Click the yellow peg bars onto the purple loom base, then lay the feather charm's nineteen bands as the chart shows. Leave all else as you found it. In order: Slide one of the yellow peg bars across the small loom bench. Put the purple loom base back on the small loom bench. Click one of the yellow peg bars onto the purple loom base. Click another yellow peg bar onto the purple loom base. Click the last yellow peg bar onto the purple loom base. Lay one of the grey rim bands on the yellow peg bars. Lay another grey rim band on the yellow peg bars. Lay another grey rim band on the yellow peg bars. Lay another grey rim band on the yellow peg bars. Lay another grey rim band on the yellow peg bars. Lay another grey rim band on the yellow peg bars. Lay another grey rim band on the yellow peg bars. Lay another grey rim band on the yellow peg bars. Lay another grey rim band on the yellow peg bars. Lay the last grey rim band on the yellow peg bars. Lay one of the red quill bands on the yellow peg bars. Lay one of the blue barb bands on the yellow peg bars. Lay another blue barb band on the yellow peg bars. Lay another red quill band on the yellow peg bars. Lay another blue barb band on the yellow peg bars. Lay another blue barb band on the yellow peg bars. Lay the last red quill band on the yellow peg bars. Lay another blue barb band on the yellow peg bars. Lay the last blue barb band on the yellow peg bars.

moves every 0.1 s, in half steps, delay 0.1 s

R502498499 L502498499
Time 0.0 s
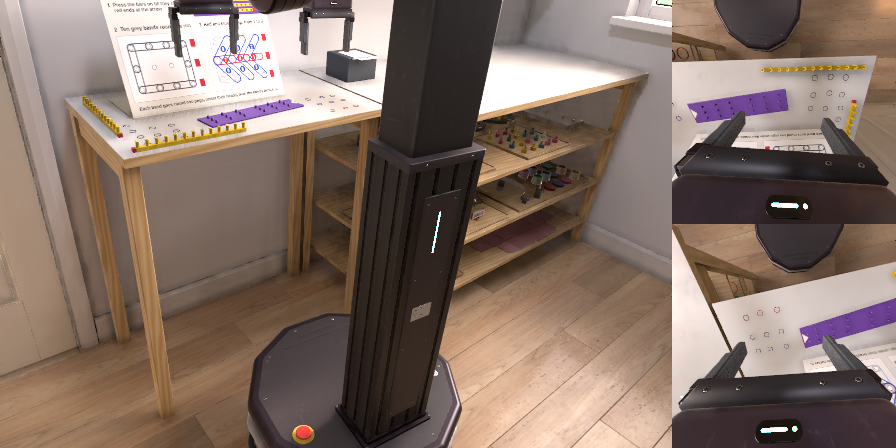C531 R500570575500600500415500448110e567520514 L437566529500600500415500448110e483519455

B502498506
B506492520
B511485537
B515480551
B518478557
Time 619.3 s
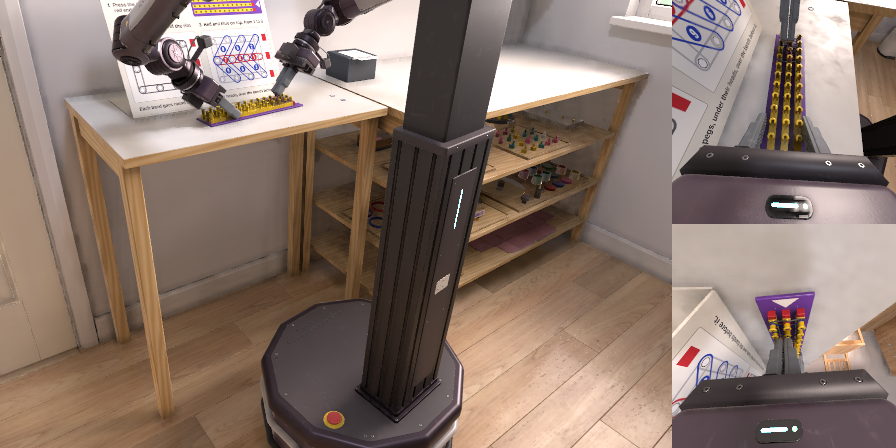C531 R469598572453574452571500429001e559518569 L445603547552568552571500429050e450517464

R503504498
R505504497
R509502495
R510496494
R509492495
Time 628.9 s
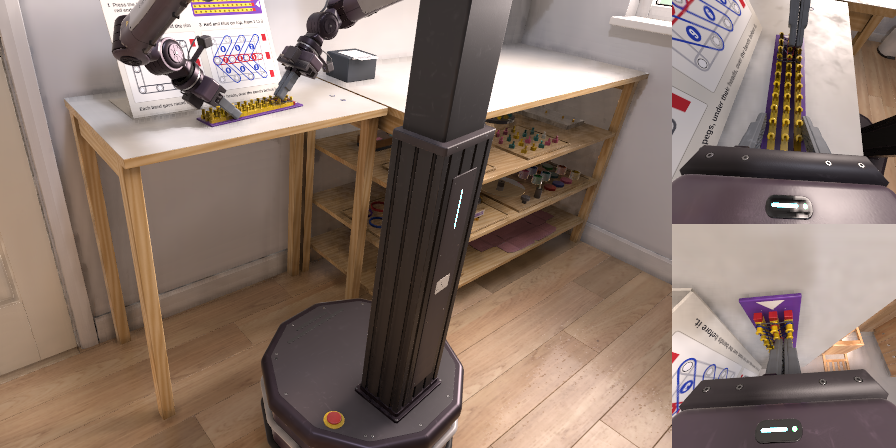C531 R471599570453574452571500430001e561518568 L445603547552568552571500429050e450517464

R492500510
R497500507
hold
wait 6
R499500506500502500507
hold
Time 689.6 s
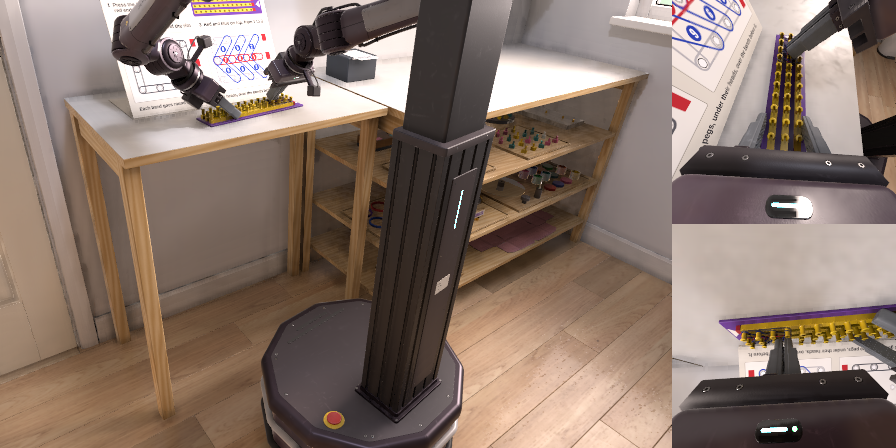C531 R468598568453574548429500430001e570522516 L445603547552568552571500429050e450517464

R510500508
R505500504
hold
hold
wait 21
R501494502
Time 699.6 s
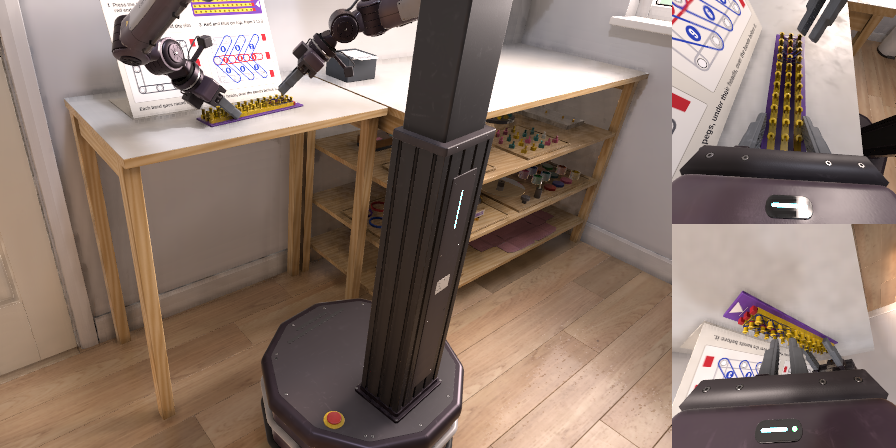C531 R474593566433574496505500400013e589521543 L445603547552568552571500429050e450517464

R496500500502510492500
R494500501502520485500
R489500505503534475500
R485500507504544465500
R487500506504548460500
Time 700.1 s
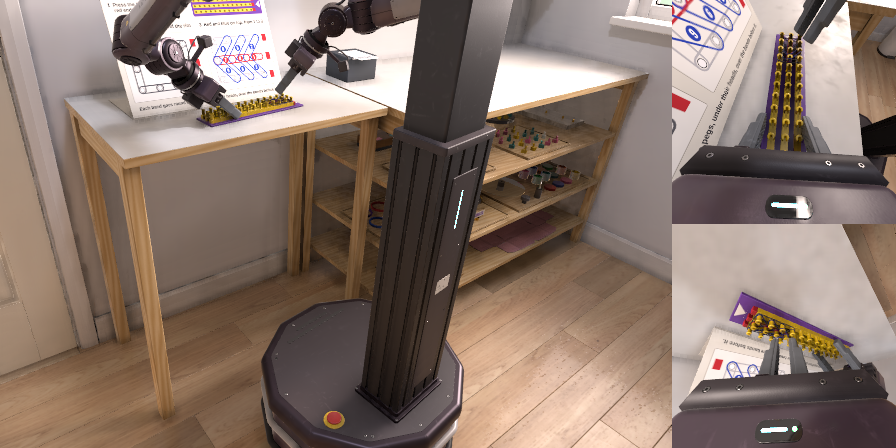C531 R471593567449585512482503402013e583523538 L445603547552568552571500429050e450517464

R489502502503550458500
R489502502500548458500
R491504501495548458500
R490504499494548459500
R489504497492546460500
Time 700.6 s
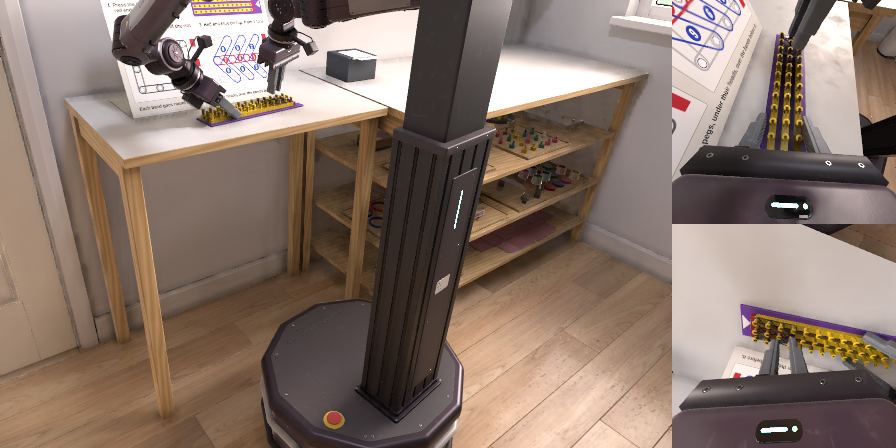C531 R468594567494597523444516419013e558525546 L445603547552568552571500429050e450517464

R492506498493538466500
R493508497494528475500
R497510499496516486500
R500510500
hold
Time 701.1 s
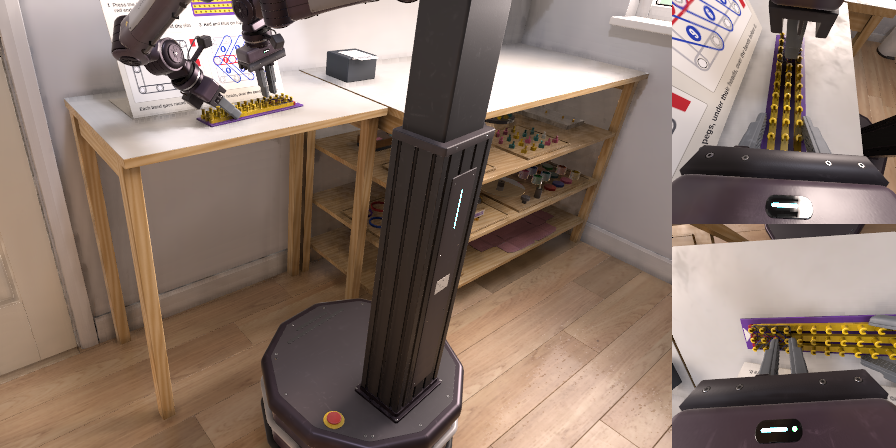C531 R467597567518597517431525432013e542522546 L445603547552568552571500429050e450517463

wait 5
R501500502
hold
hold
hold
R502500499500500500497
hold
hold
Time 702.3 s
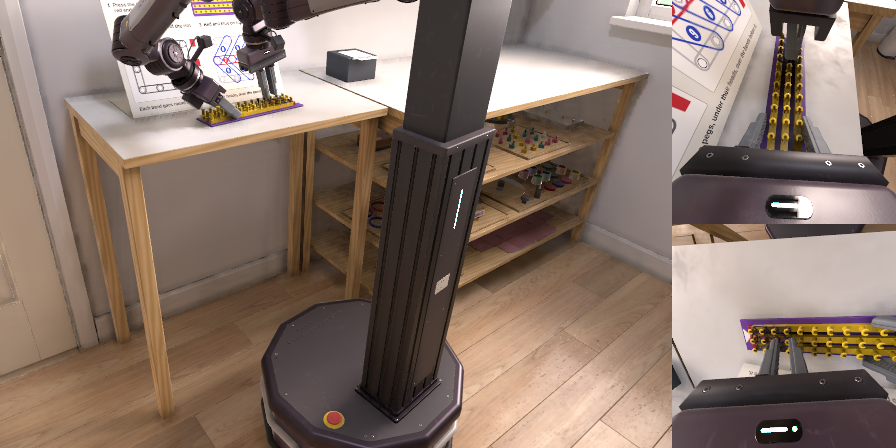C531 R467597567518597517431525432013e542522546 L445603547552568552571500429050e450517464

hold
hold
hold
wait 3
R501502502
R501506502
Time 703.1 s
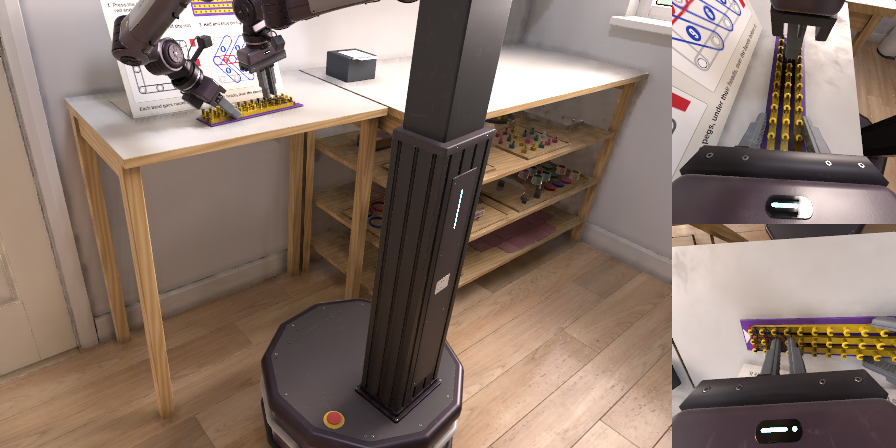C531 R467597567518597517431525432010e542522546 L445603547552568552571500429050e450517464

R500506500
R499506498
R499504498
R496502498498500501500
R496502498490500511500
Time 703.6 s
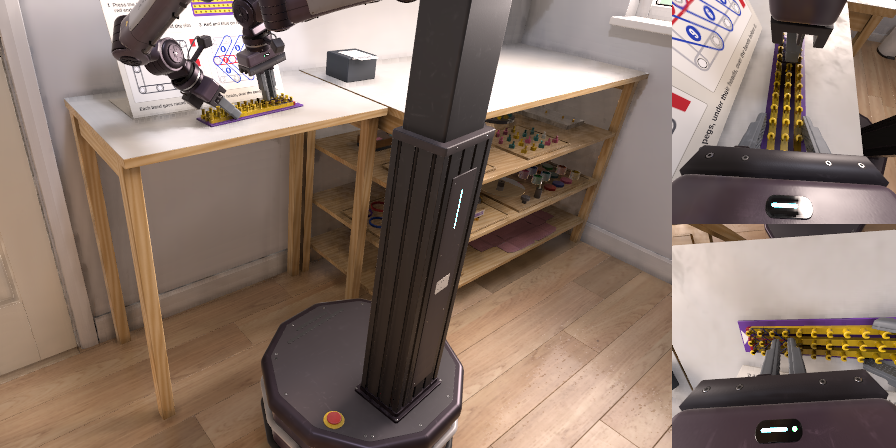C531 R466599566517597517431524432010e541522545 L445603547552568552571500429050e450517464

R499504498481500519500
R502504499477498524500
R503504501479500523500
R501504502488500512500
R501506502
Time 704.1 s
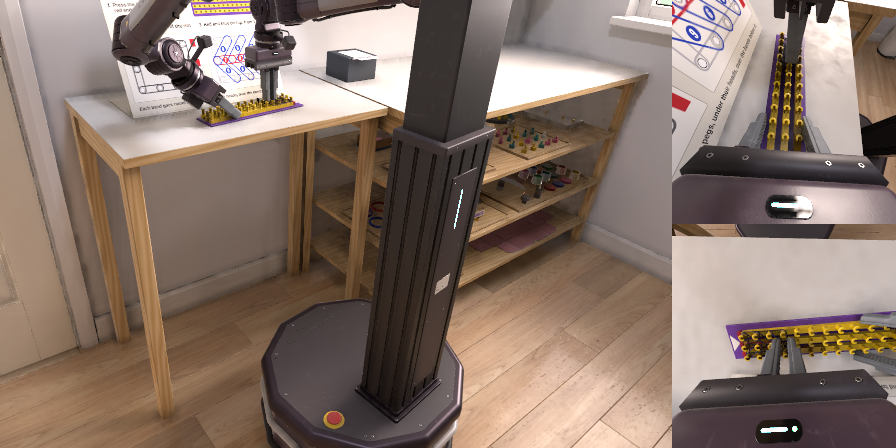C531 R467600566500600500429500430010e547524535 L445603547552568552571500429050e450517464

R501508502500500500500
R501508502
R501508502
R501508502
hold
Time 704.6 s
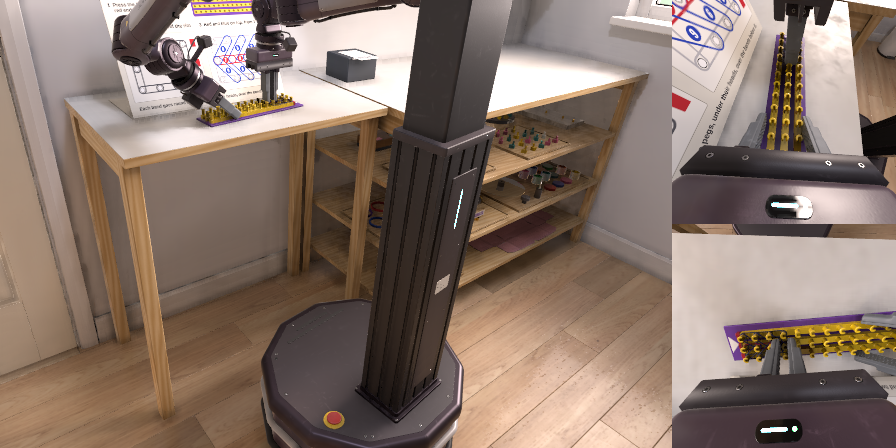C531 R466601566500600500429500430010e547524535 L445603547552568552571500429050e450517464

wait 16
R503502501
R500500500
R500498500
R500494500
R500494500
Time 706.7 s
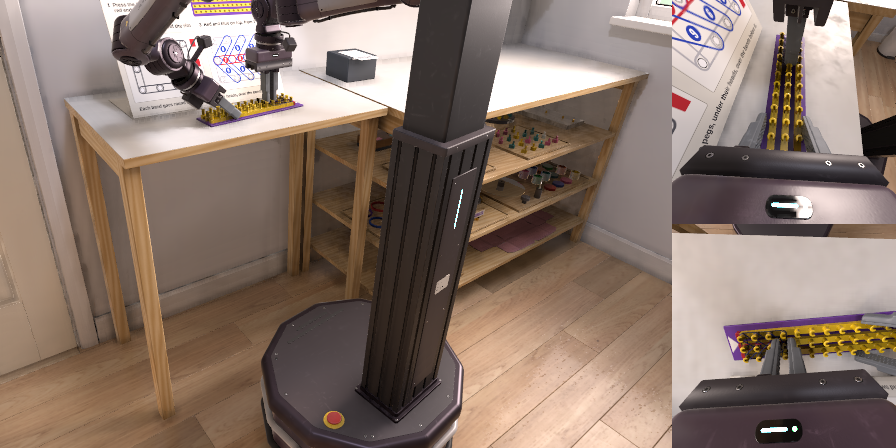C531 R466600566500600500429500430010e547524535 L445603547552568552571500429050e450517464

R500494500
R500490500
R500486500
R501482502
R503482501
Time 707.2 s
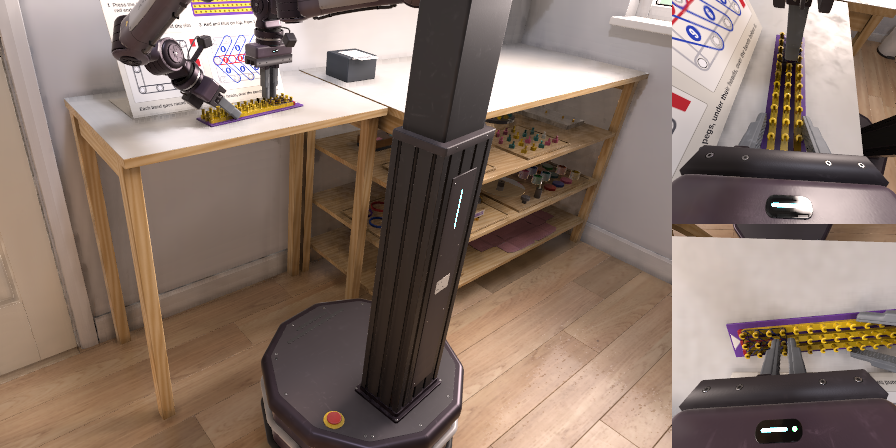C531 R466597566500600500429500430010e548524536 L445603547552568552571500429050e450517464

R502488499
R500496500
hold
hold
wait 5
R504484500
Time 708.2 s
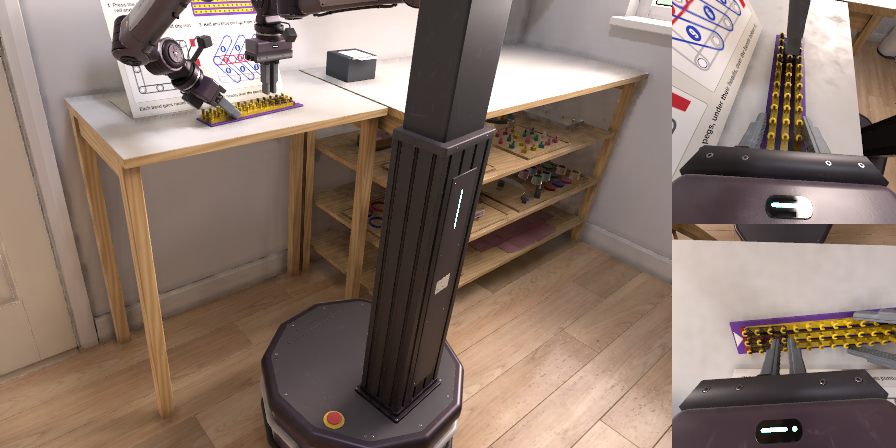C531 R466595566500600500429500430010e549524536 L445603547552568552571500429050e450517464

R510470501
R529464501
R549464500
R554466500
R549472500
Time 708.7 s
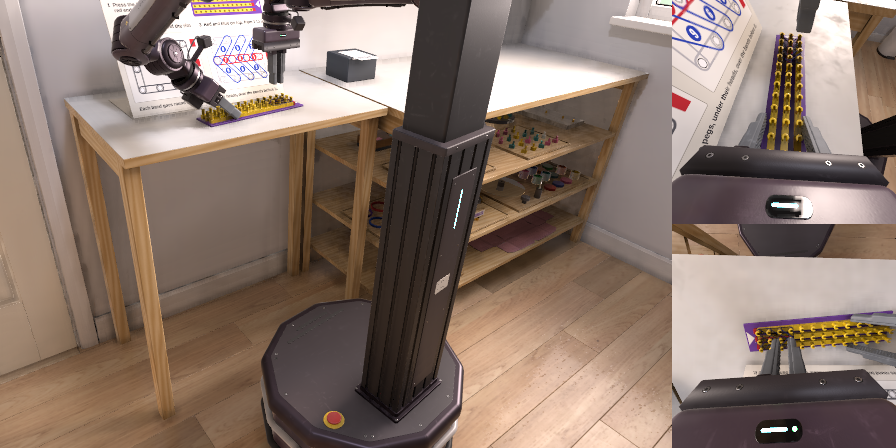C531 R474587566500600500429500430010e559525537 L445603547552568552571500429050e450517464

R535480500
R519488500
R508496502
R503500501
hold
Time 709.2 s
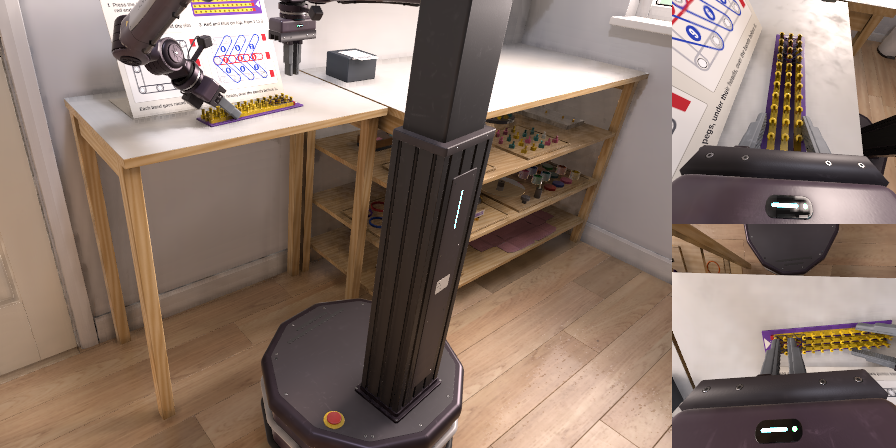C531 R480583566500600500429500430010e564525537 L445603547552568552571500429050e450517464

hold
hold
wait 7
R505496509 L505520490
R512492519 L505516490
R520488532e512500493 L505506490
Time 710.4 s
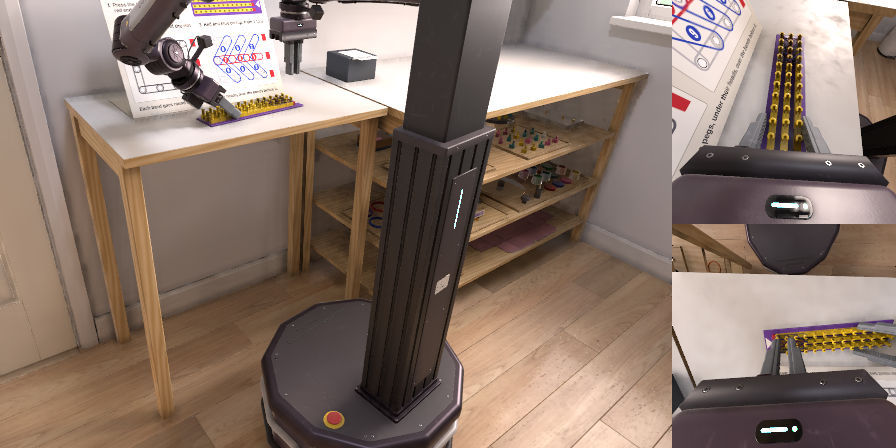C531 R481582568500600500429500430010e565525538 L445603547552568552571500429050e450517463

R527484540e513500490 L505492490
R530482540e507498496 L506470494
R528484537e502498499 L505448497
R520490528e498500501 L512440488
R512494516e497500502 L520440483
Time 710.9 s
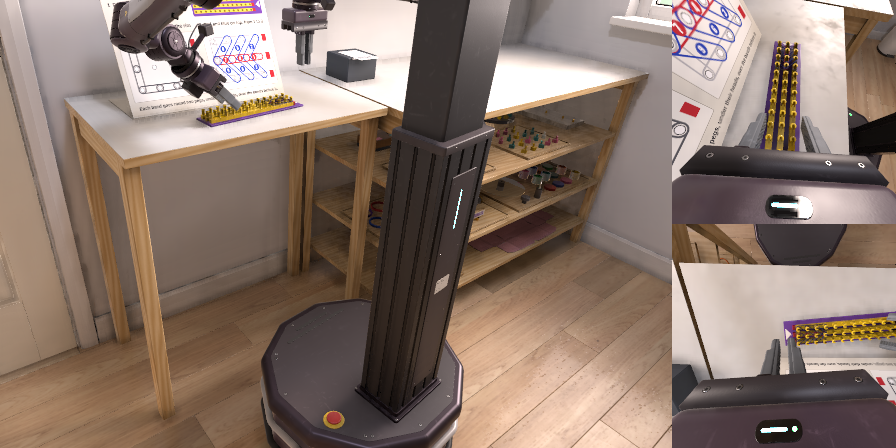C531 R488578578500600500429500430010e568525536 L447593545550570551571500429050e453519454

R507496507e497500502 L518452484
Re497500502 L513468487
L509484492
hold
hold
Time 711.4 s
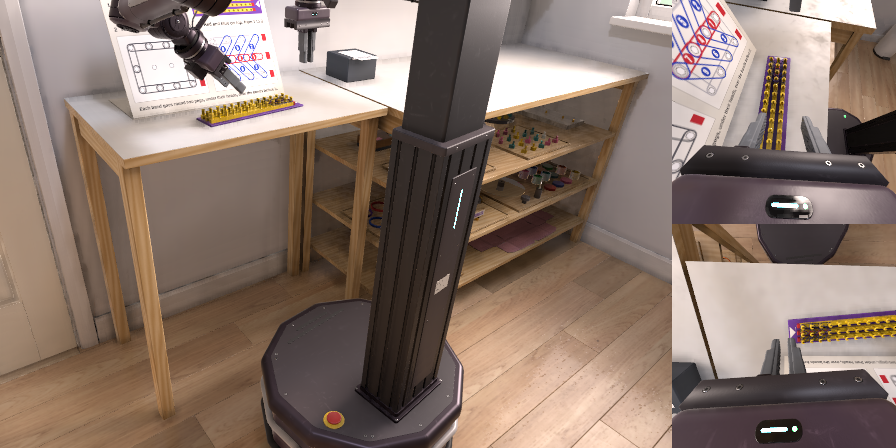C531 R488578579500600500429500430010e568525536 L449586542550570551571500429050e455520449

R502500499
hold
R503500498
L504498500
R503500498
hold
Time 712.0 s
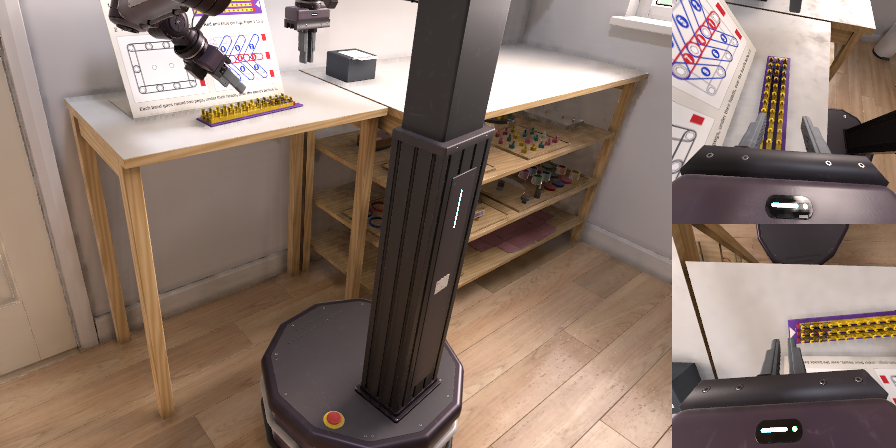C531 R488578579500600500429500430010e568525536 L450586542551570551571500429050e455520449

hold
hold
hold
hold
hold
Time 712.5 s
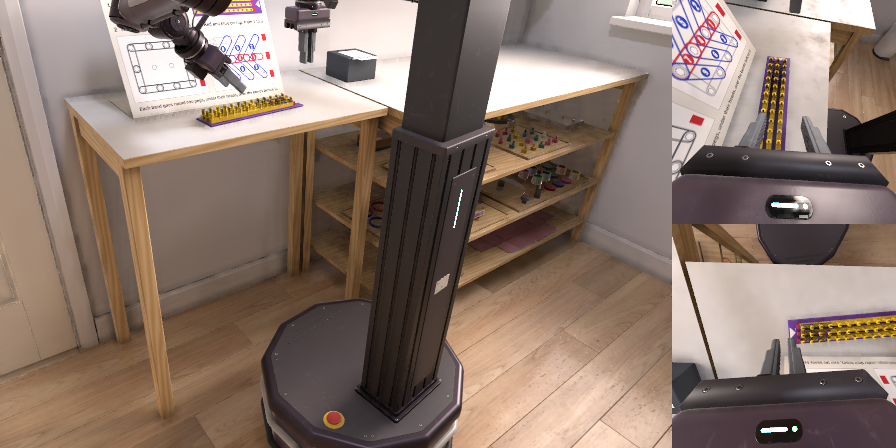C531 R489578579500600500429500430010e568525536 L450586542551570551571500429050e455520449

hold
hold
hold
hold
hold
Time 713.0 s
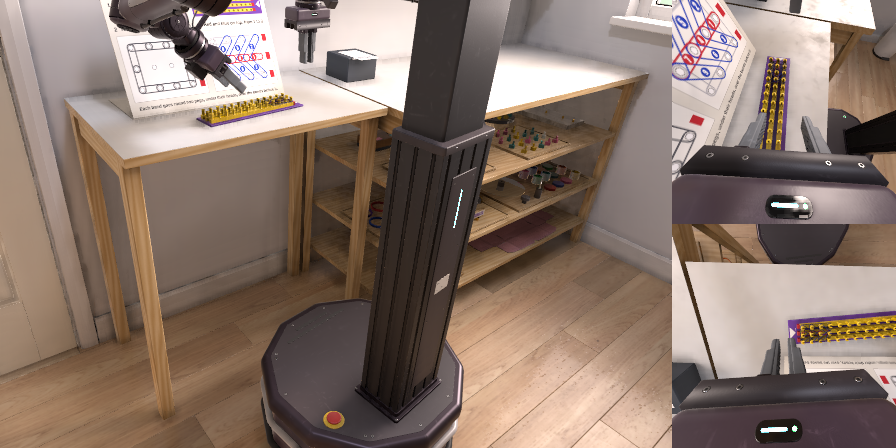C531 R489578579500600500429500430010e568525536 L450586542551570551571500429050e455520449

done
